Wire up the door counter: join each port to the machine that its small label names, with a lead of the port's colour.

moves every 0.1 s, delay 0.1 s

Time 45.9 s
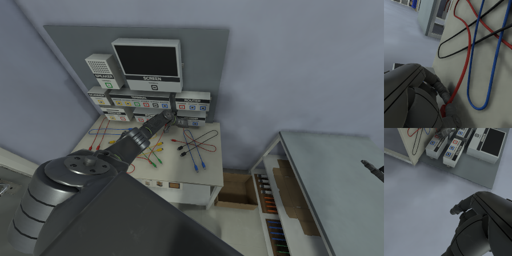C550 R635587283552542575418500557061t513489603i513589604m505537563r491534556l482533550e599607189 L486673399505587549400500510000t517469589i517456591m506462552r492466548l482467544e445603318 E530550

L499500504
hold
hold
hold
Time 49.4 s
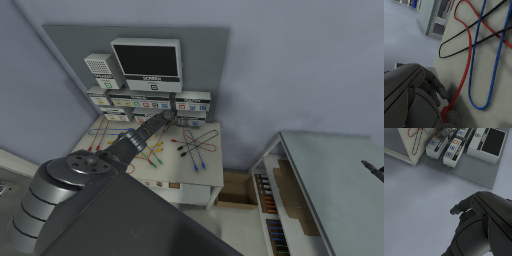C550 R634587283552542574418500557061t513489603i513589604m505537563r491534556l482533550e598607187 L486671397505587548400500509011t514477590i514444592m505464562r492466556l482467550e441603315 E530550

L494476463501498500500e444492480
L489482458501490501500e443488477
L486488460502481501500e451489475
L484494468503474500500e465499471
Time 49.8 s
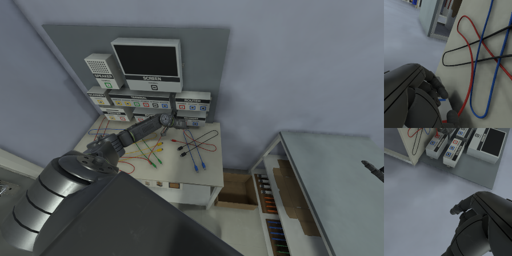C550 R635587283552542575418500557061t513489603i513589604m505537563r491534556l482533550e599607187 L483664385500587550400498502011t514477590i514444592m505464562r492466556l482467550e424601309 E530550

L485498476504471499500e482515465
L484500482504469499500e497530458
L483502486505468500500
L482505489505467502500
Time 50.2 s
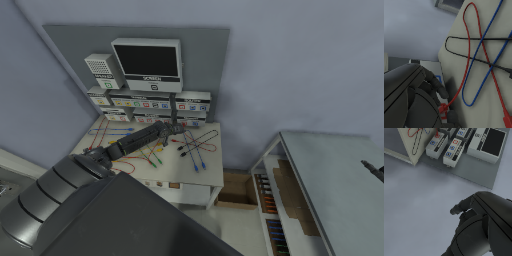C550 R635587283552542574418500557061t513489603i513589604m505537563r491534556l482533550e599607187 L478664377483585550405500468011t514477590i514444592m505464562r492466556l482467550e415605298 E530550

L483509492504467503500
L486514496504467503500
L490518500503467503500
L493521504503467504500
